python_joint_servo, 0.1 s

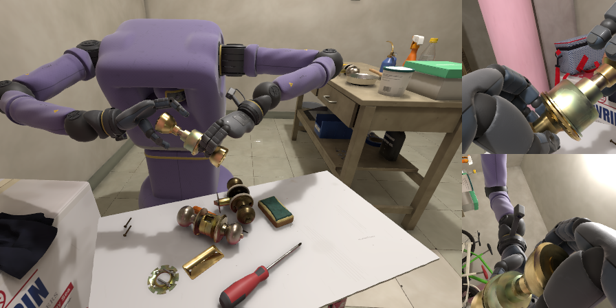R joints 103 21 -88 91 10 26 39, 592 124 250, 21 88 -42, -42 47 77, 70, tips 17 -2 105, 26 83 106, 7 83 106. L joints 124 76 -107 127 51 -18 71, 613 210 210, 18 -59 -78, -91 20 -36, 18, tips 18 -23 105, 26 -57 106, 7 -57 106. Torso joints 27. Camera 1088 278 461, -87 -3 -48, -4 100 1
right.servo_j([1.795, 0.365, -1.543, 1.593, 0.181, 0.459, 0.684])
right.gripper.move(0.070)
right.move_thumb(0.017, -0.002, 0.105)
right.move_index(0.026, 0.083, 0.106)
right.move_middle(0.007, 0.083, 0.106)
left.servo_j([2.162, 1.320, -1.875, 2.218, 0.886, -0.318, 1.243])
left.gripper.move(0.018)
left.move_thumb(0.018, -0.023, 0.105)
left.move_index(0.026, -0.057, 0.106)
left.move_middle(0.007, -0.057, 0.106)
torso.move(0.027)

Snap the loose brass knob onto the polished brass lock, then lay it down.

right.servo_j([1.801, 0.387, -1.542, 1.617, 0.182, 0.457, 0.689])
right.gripper.move(0.071)
right.move_thumb(0.017, -0.004, 0.105)
right.move_index(0.026, 0.085, 0.106)
right.move_middle(0.007, 0.085, 0.106)
left.servo_j([2.163, 1.321, -1.875, 2.219, 0.889, -0.317, 1.243])
left.gripper.move(0.003)
left.move_thumb(0.021, -0.063, 0.083)
left.move_index(0.026, -0.029, 0.090)
left.move_middle(0.007, -0.041, 0.100)
